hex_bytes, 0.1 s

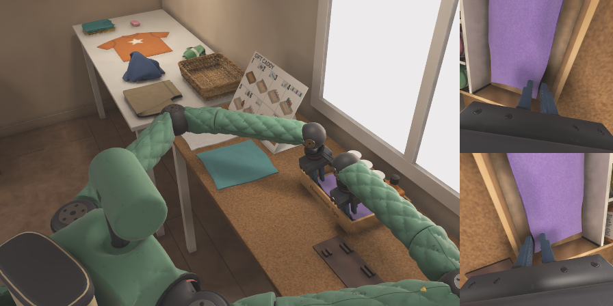R 357 1016 1046, 19 98 8, 89 -21 39, 16. L 281 1016 1217, 19 98 8, -90 21 -39, 16. Base. Camera 1057, -2 59 81, 100 4 0

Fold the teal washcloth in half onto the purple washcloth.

80280C7AD800800800DB48037F77AA800800800DB2800800800
